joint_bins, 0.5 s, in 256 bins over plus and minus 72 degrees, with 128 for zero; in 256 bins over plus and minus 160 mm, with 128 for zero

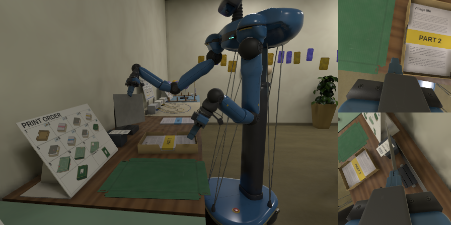R joints 12 48 78 37 -109 -42, 706 -219 276, 29 52 -80, 76 -64 -13, 1. L joints 24 -10 133 20 -98 -35, 426 286 104, 49 -16 -86, -31 -95 0, 0. Torso joints 604. Base. Camera 689 1116 395, -19 -96 -19, -98 20 -4

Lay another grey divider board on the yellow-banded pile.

121 97 178 131 140 193 0 128 128 128 128 128 128 0 128 128 128 128
